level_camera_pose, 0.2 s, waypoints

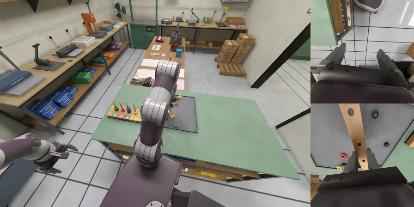R 106 677 546, 0 99 11, -98 3 -21, 29. L -453 590 119, 0 100 0, -32 0 -95, 94. Base. Head -65 50. Camera 802, 0 77 64, 100 0 0
R527669387500599511402503479029 L387647280500600500468500405094 B500500500 E500500

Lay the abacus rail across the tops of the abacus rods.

R514666388497599510407501463000 L387648280
